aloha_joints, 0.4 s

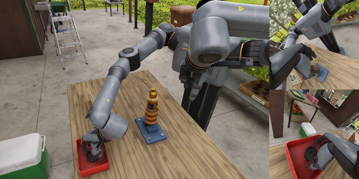R joints 79 20 -71 36 -131 94 -62, 700 -131 20, 10 2 -99, 10 -100 -1, 37, tips 16 8 124, 26 76 125, 6 45 64, -14 43 56. L joints 118 67 -92 97 159 -96 -92, 446 111 312, 0 -1 -100, 84 54 -1, 46, tips 16 -16 123, 26 -78 125, 6 -78 124, -13 -40 67. Torso joints 602. Base. Camera 896 260 625, -62 -53 -58, -66 75 1
[2.055, 1.169, -1.598, 1.692, 2.776, -1.671, -1.610, 0.48, 0.016, -0.016, 0.123, 0.026, -0.078, 0.125, 0.006, -0.078, 0.124, -0.013, -0.040, 0.067, 1.380, 0.353, -1.246, 0.636, -2.291, 1.642, -1.079, 0.38, 0.016, 0.008, 0.124, 0.026, 0.076, 0.125, 0.006, 0.045, 0.064, -0.014, 0.043, 0.056, 0.602, 0.000, 0.000, 0.000]

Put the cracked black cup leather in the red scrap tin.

[2.055, 1.169, -1.598, 1.692, 2.776, -1.671, -1.610, 0.48, 0.016, -0.016, 0.123, 0.027, -0.079, 0.124, 0.006, -0.079, 0.124, -0.013, -0.040, 0.067, 1.382, 0.357, -1.245, 0.640, -2.288, 1.645, -1.080, 0.53, 0.017, 0.002, 0.123, 0.028, 0.093, 0.124, 0.006, 0.045, 0.071, -0.013, 0.040, 0.064, 0.602, 0.000, 0.000, -0.001]
